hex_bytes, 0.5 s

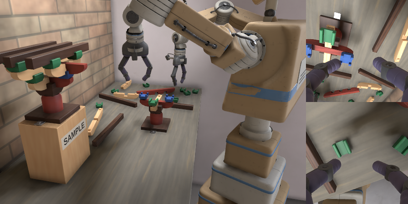R 142 380 1244, 1 100 -1, 64 0 77, 45, tips 0 -31 146, 0 30 146. L -63 251 874, -1 97 26, -100 0 -7, 46, tips 0 31 146, 0 -31 147. Base. Camera 487, 0 37 93, 100 -1 0

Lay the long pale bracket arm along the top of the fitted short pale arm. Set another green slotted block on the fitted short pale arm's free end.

8037FE802800800800A3F800800800800800800800805803800800800A2980080080080080080076B7326FE
